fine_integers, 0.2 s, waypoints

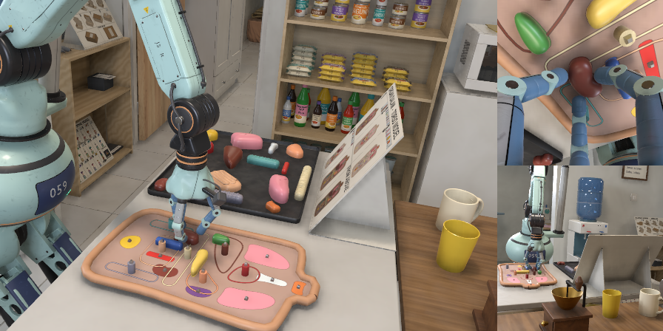R 412 -90 34, -1 0 -100, -89 -45 1, 34, tips 0 -24 146, 23 13 146, -22 11 146. Base. Camera 685 -868 582, -18 88 -43, 97 24 8
41172,-8970,3432,26658,-16486,-91,3351,0,-2396,14602,2259,1317,14582,-2160,1082,14581,0,0,0

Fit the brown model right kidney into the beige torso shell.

40702,-7643,5832,27035,-16073,-179,3510,0,-2596,14602,2259,1417,14582,-2260,1182,14581,-2,1,1
